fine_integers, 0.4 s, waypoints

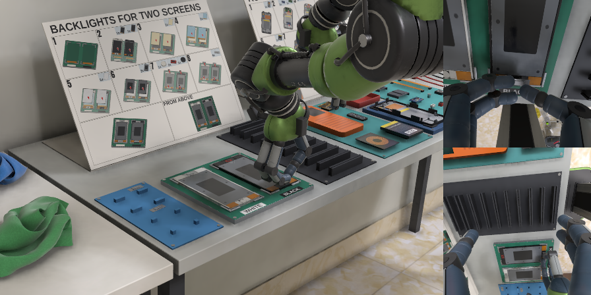R 438 -97 939, 0 0 -100, -100 -1 0, 115, tips 0 -66 146, 12 65 147, -12 65 147. L 356 68 825, -1 -3 -100, 0 -100 3, 3, tips 0 12 130, 12 -12 131, -12 -6 130. Base. Camera -379 924 1366, 67 -63 -39, -68 -73 3
43814,-9709,93874,22274,-22129,3,11453,0,-6634,14580,1151,6536,14707,-1151,6522,14656,35585,6772,82526,31083,66,-91,335,0,1165,12992,1151,-1166,13110,-1151,-594,12953,0,0,0

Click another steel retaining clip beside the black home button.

43802,-9716,93870,22274,-22126,16,11513,0,-6662,14572,1152,6575,14698,-1151,6575,14721,35479,6988,81895,31069,59,-86,0,0,825,12762,1151,-704,12933,-1151,-656,12942,9,0,0
